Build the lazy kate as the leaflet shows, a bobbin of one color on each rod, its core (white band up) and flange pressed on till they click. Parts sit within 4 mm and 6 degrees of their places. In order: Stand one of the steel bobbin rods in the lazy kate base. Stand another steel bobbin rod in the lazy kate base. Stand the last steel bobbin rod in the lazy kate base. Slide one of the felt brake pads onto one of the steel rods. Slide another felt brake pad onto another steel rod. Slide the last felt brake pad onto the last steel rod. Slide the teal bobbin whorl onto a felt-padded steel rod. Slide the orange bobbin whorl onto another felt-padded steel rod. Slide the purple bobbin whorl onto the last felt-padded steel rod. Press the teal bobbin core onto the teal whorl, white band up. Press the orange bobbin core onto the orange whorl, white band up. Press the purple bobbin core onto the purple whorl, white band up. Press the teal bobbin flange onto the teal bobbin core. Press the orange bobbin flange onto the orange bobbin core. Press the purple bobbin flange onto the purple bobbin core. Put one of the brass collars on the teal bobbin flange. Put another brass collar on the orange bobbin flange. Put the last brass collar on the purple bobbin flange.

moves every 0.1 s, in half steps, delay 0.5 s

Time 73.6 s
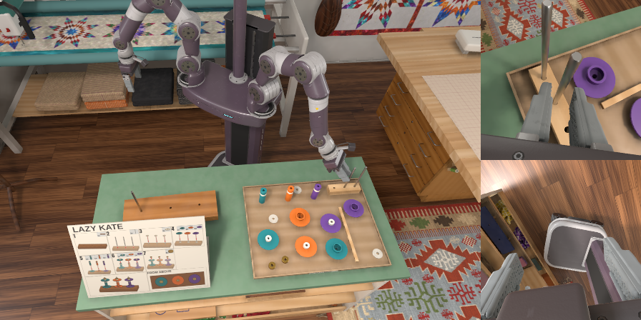C554 R383751545500600500515500599094e430644547 L619767423562571467453500412022e563664464

hold
hold
hold
hold
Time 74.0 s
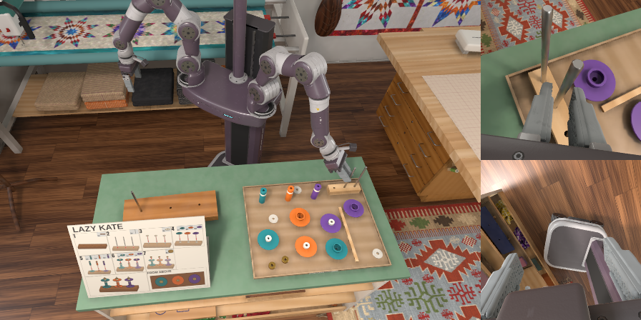C554 R383751545500600500515500599094e430644547 L620767423563571467453500412004e563664464

L500470500
L498442500
L489432495500502500500
L474440489500506500500
L445446472500512500500
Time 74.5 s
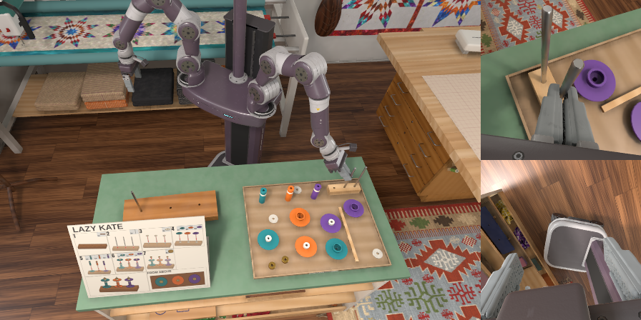C554 R383751545500600500515500599094e430644547 L620767423563571467453500412006e563664464

L420452457500518500500
L404462449500524500500
L397470445500526502500
L393476444500528502500
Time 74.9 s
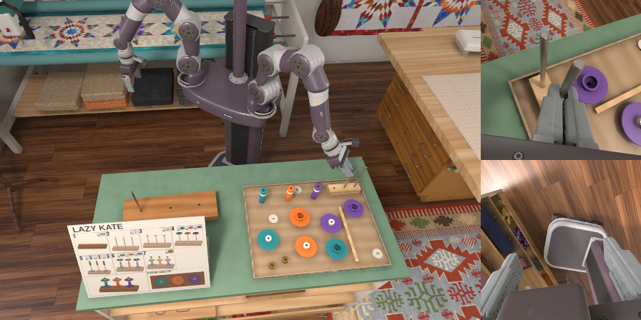C554 R383751545500600500515500599094e430644547 L618757422562571466452500412006e557655469

L393480444500528502500
L391482443498528501500
L390486445498528501500
L389486449500528502500
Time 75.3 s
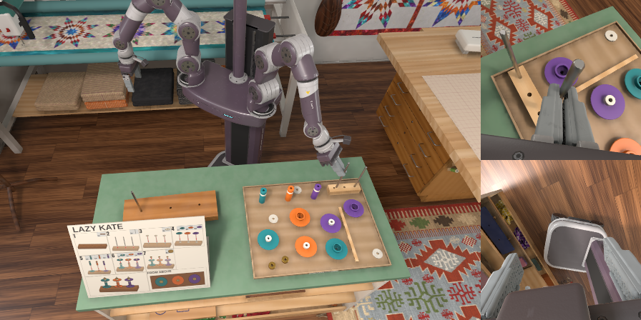C554 R383751545500600500515500599094e430644547 L601748413557571458441501419006e547649471

L386486452500528502500
L385486458500528502500
L384486462500528500500
L382486470500528500500
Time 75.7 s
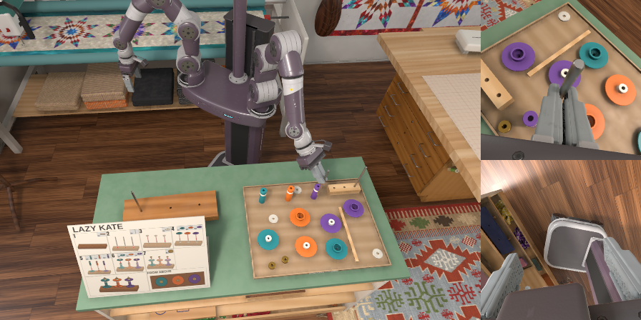C554 R383751545500600500515500599094e430644547 L576744400547570447425500434006e538647470

L379486473498528501500
L379486479498528501500
L378486485500528502500
L378484492500528502500
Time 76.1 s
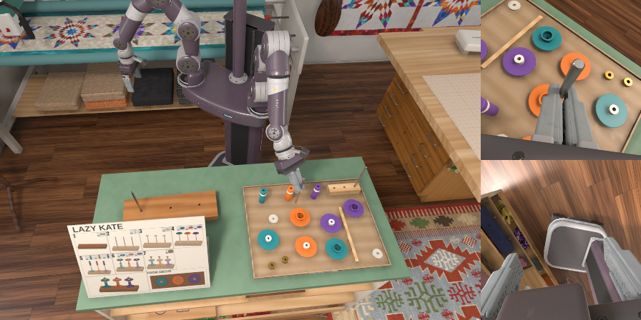C554 R383751545500600500515500599094e430644547 L555742392538571440415501447006e531646469

L377486495500528502500
L378486502500526502500
L379486506500526502500
L380486510500526502500
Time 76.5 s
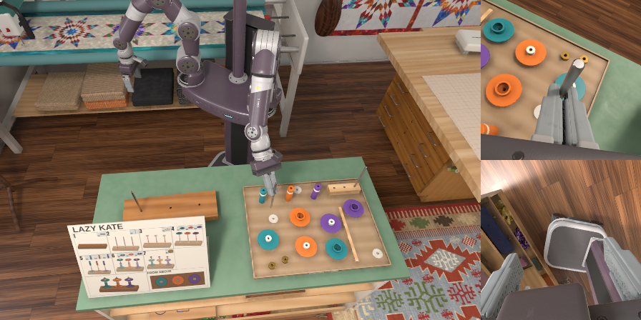C554 R383751545500600500515500599094e430644547 L527739387524571433406501467006e523646469

L379486514500526502500
L380488519500526502500
L379490521500526502500
L379494521500526502500
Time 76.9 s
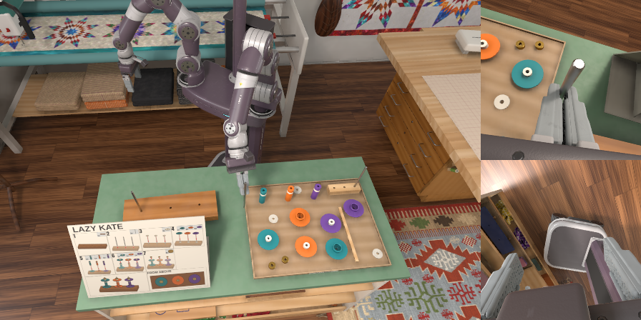C554 R383751545500600500515500599094e430644547 L505737387513571430402501482006e516645470

L380500519500526502500
L382508519500526502500
L385518520500524502500
L400534520500522502500
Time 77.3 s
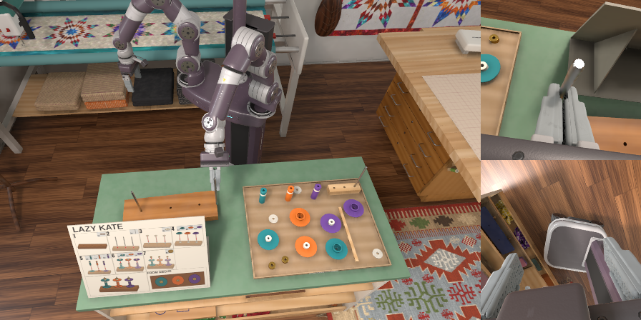C554 R383751545500600500515500599094e430644547 L479735390500571429400501500006e508647471

L417546516500518502500
L448550509500512502500
L474544506
L493526504
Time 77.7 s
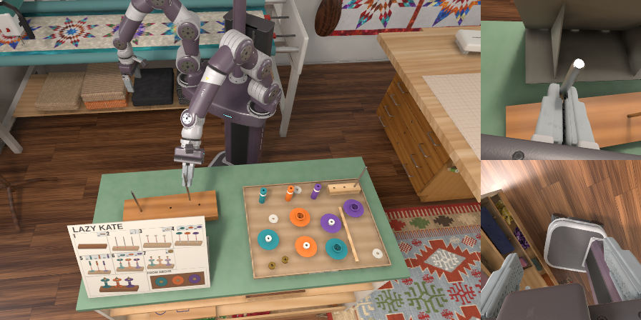C554 R383752545500600500515500599094e430644547 L454736394488571430402501518006e498651470

L501508502500502500500
hold
L502498500
L502502500
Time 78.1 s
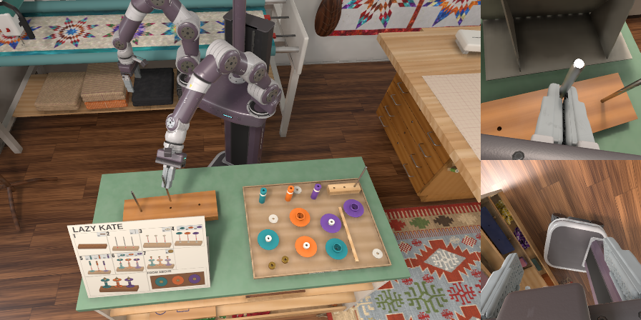C554 R383752545500600500515500599094e430644547 L439746396481571432404500528006e489658467

L502514500
L504528501
L504538501
L504538501
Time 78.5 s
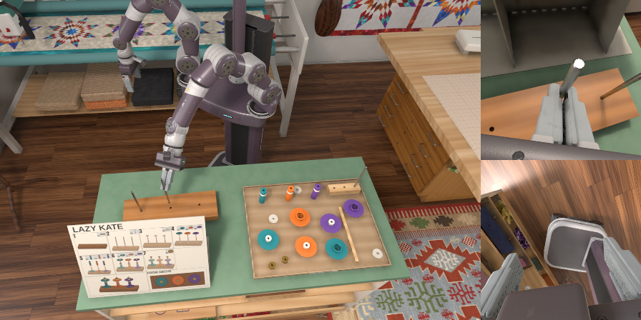C554 R383752545500600500515500599094e430644547 L439749397480571432404500529006e489659467

L502528500
L503516503
L503508503
L504506501
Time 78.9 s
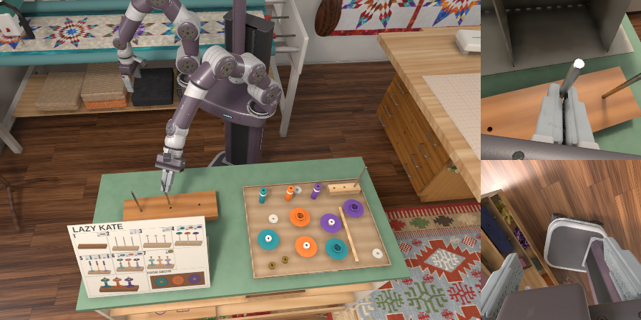C554 R383752545500600500515500599094e430644547 L438753396480571432404500529006e487662465

L502510500
L502514500
hold
hold
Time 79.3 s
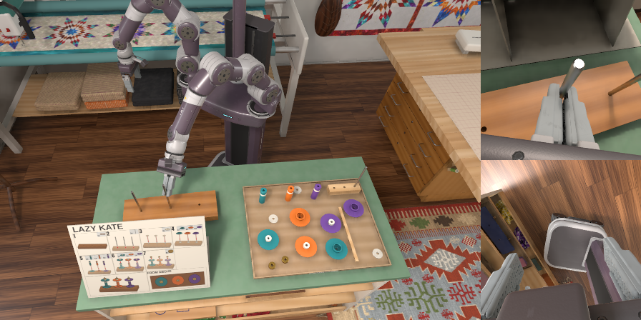C554 R383752545500600500515500599094e430644547 L438759396480570432404500529006e486665464

hold
L504506499
L504498499
L502492499
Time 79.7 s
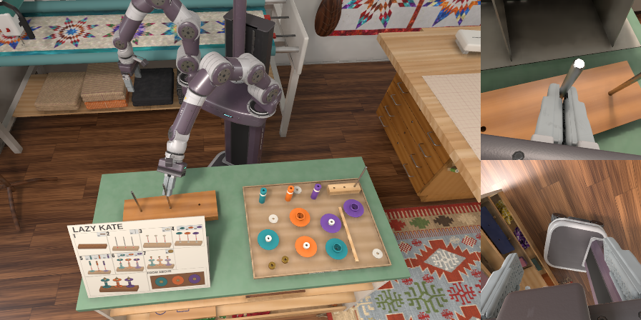C554 R383751546500600500515500599094e430644547 L438759397480569431404500529006e485666464

L502486499
hold
hold
L503496503
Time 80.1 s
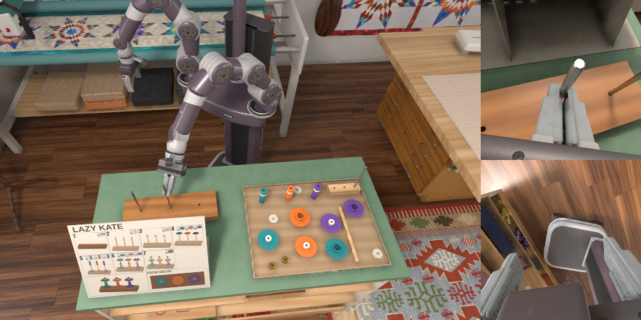C554 R383752545500600500515500599094e430644547 L438759397479570431404500529006e485665464

hold
L502498500
L502504500
L500510498
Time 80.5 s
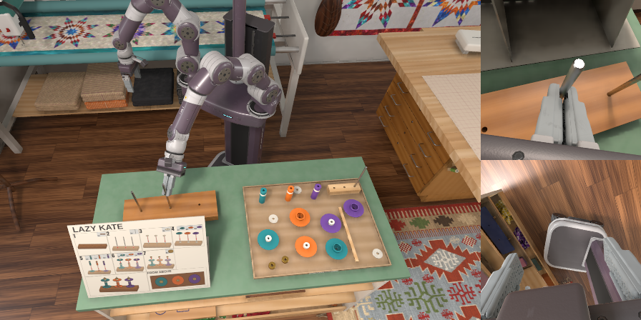C554 R383751545500600500515500599094e430644547 L438757396480571432404500529006e486664465

L500510498
L502510500
L503510503
L504514501
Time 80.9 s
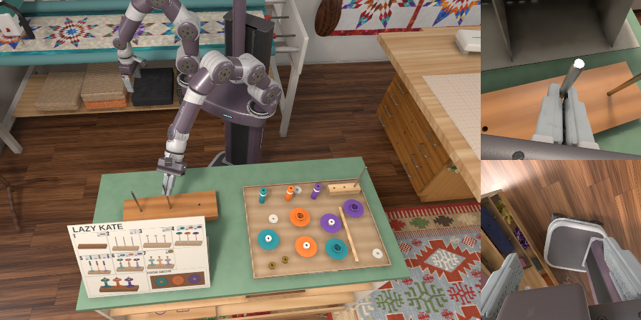C554 R383752545500600500515500599094e430644547 L438758396480571432404500529006e486664464

hold
L504516499
hold
hold
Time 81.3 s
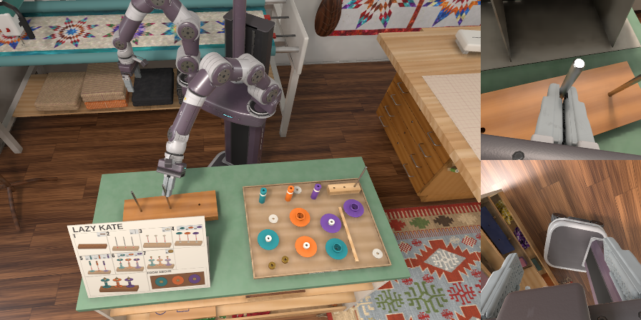C554 R383751546500600500515500599094e430644547 L438759396479569431404500529006e485666464

L502506499
L504498499
L504492501
L504486501
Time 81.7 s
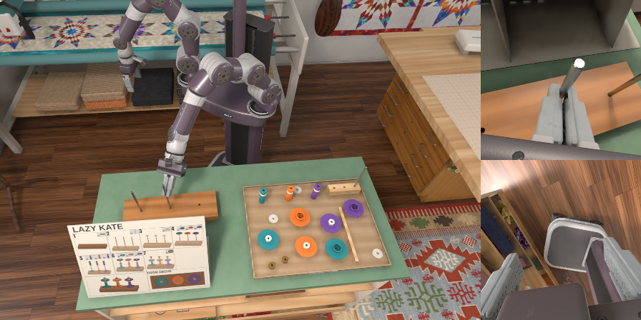C554 R383752546500600500515500599094e430644547 L438759396479569431404500529006e485666464

hold
hold
hold
hold
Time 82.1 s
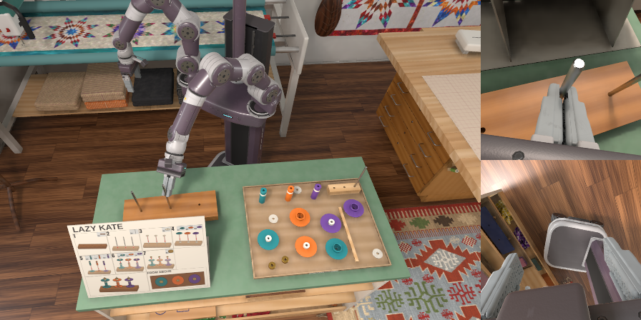C554 R383752545500600500515500599094e430644547 L438758396480571432404500529006e486665464

hold
hold
L503496503
L505496503
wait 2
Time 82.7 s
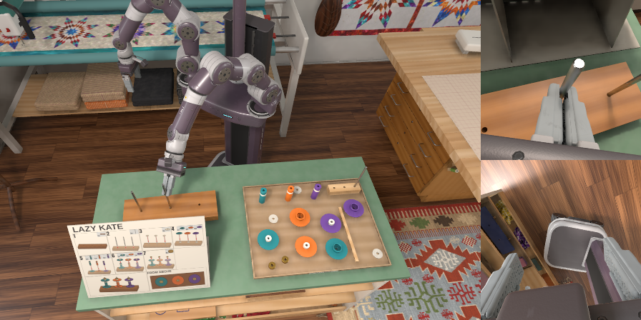C554 R383752545500600500515500599094e430644547 L438757396480571432404500529006e486664464

hold
L503500503
L503502505
L503504505
L503508503
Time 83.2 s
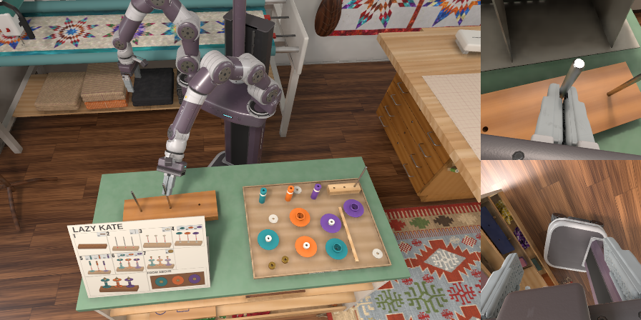C554 R383752545500600500515500599094e430644547 L439757396480571432404500529006e486664465

L503508503
Re500502500 L502508500e491502494
L502510500
L502514500
hold
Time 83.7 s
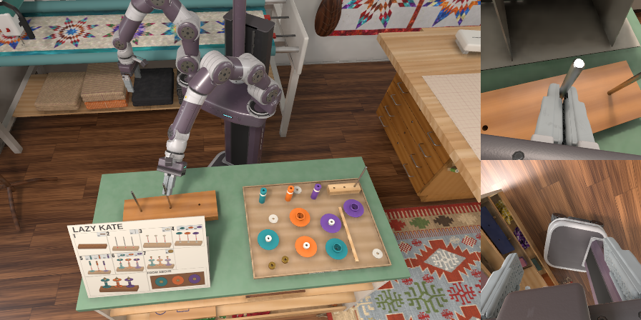C554 R383752545500600500515500599094e430644547 L439758397480571432404500529006e486665465

hold
hold
L502506499
L502498499
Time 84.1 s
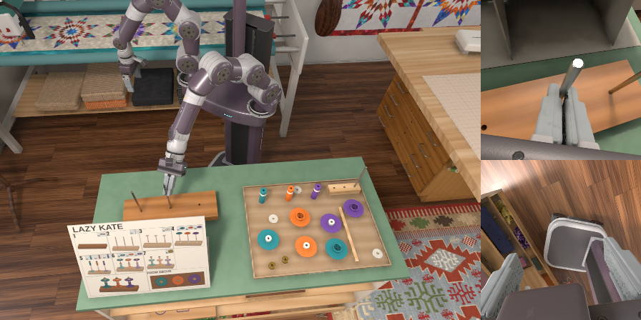C554 R383751546500600500515500599094e430644547 L439759397480570431404500529006e485665464

L502492499
L504486501
hold
hold
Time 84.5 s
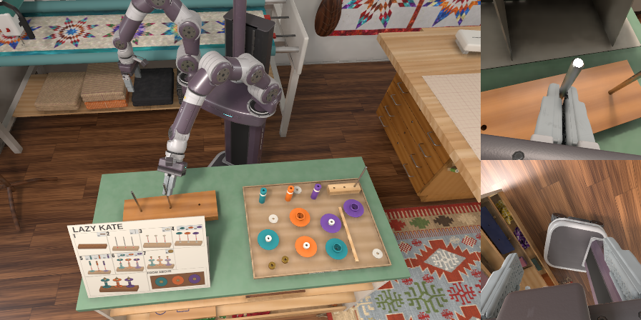C554 R383752546500600500515500599094e431644547 L439759397480569431404501529006e485665464

hold
hold
L503498497
L503500495
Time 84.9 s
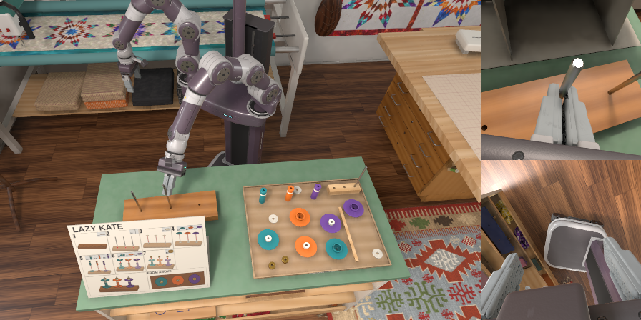C554 R383752545500600500515500599094e431644547 L439757397480571432404500529006e486663465

L505504497
L504508501
L502508500
L502508500
L501510502
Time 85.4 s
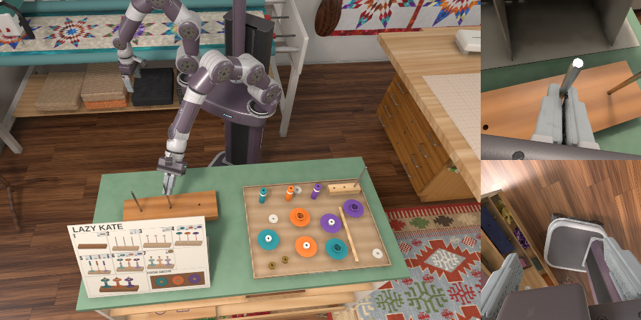C554 R383752545500600500515500599094e431644547 L439757397480571432404500529006e486663464

L502514500
hold
hold
L502506499
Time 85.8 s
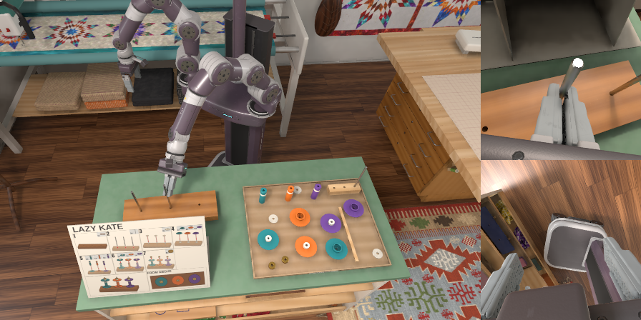C554 R383751545500600500515500599094e431644547 L439759396480570432404500529006e485665464

L502498500
L502492500
L504486501
hold
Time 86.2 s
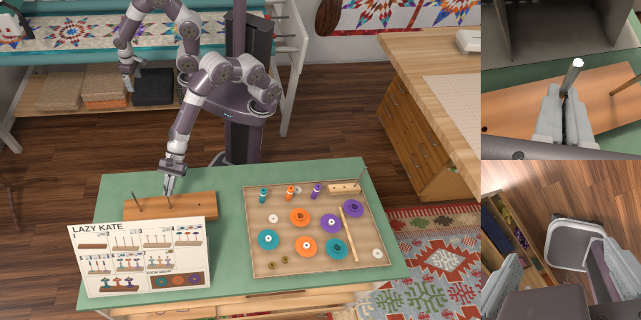C554 R383751546500600500515500599094e430644547 L439759397480569431404500529006e485665464

hold
L502498500
hold
hold
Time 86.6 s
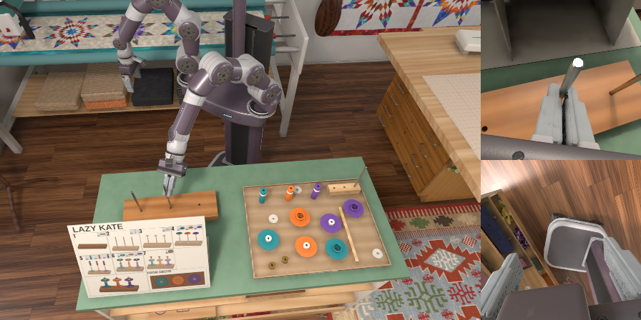C554 R383752545500600500515500599094e431644547 L439758396480571432404500529006e486664464

L500498502
L497500503
L497504503
L500506502
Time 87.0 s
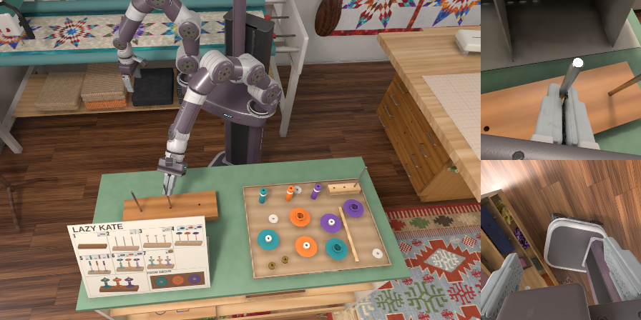C554 R383752545500600500515500599094e431644547 L439757396480571432404500529006e486663464

L502508500
L504508501
L504510501
L504514501
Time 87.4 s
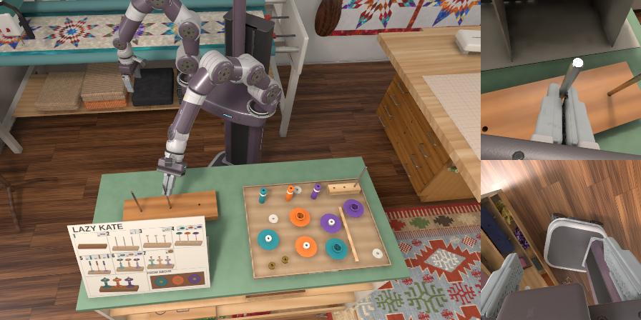C554 R383752545500600500515500599094e431644547 L438758397480571432404500529006e485664464

hold
hold
hold
L504506499
